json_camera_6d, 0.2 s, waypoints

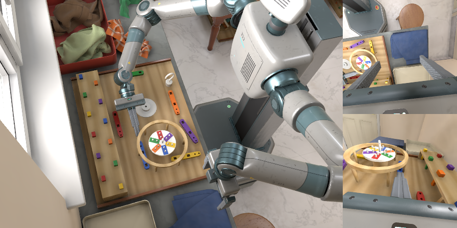R -146 85 1534, 26 96 -7, -95 24 -20, 0. L 137 233 1131, -7 46 89, 29 86 -42, 128. Base. Camera 1465, 7 -46 -89
{"right": {"position": [-0.146, 0.085, 1.534], "rotation": [0.181, -0.116, -0.977, -0.948, 0.242, -0.205], "gripper": 0.000}, "left": {"position": [0.137, 0.233, 1.131], "rotation": [0.954, -0.227, 0.194, 0.290, 0.861, -0.419], "gripper": 0.128}, "base": [0.000, 0.000, 0.000]}

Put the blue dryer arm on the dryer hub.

{"right": {"position": [-0.139, 0.114, 1.537], "rotation": [0.182, -0.115, -0.977, -0.949, 0.238, -0.205], "gripper": 0.000}, "left": {"position": [0.137, 0.232, 1.130], "rotation": [0.954, -0.226, 0.195, 0.290, 0.860, -0.420], "gripper": 0.128}, "base": [0.000, 0.000, 0.000]}
